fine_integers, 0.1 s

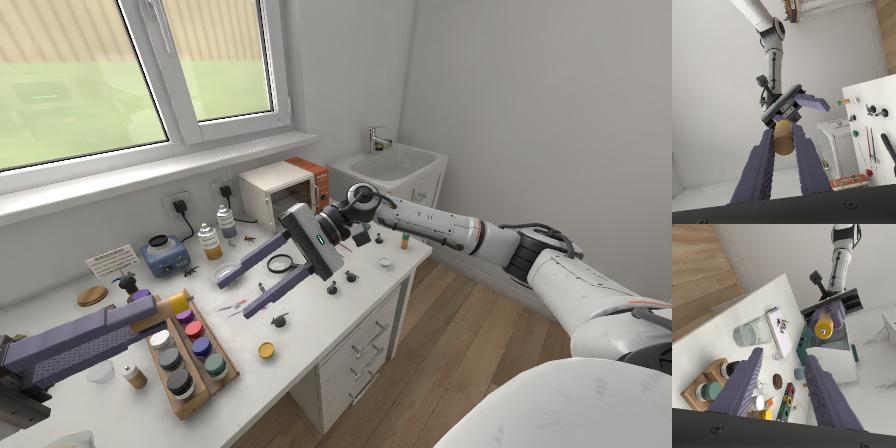R 441 -75 270, -1 95 -32, 47 29 84, 52. L 430 28 314, 0 -100 0, 9 0 -100, 22. Base. Head -35 34. Camera 142 -51 578, 68 -47 -56, -57 -82 0
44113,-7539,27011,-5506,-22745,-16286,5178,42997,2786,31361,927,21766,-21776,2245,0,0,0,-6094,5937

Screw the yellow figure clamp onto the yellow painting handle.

45684,-8116,21614,-5846,-26502,-11797,5178,43021,2833,31341,926,21762,-21792,0,12,3,0,-6088,5937
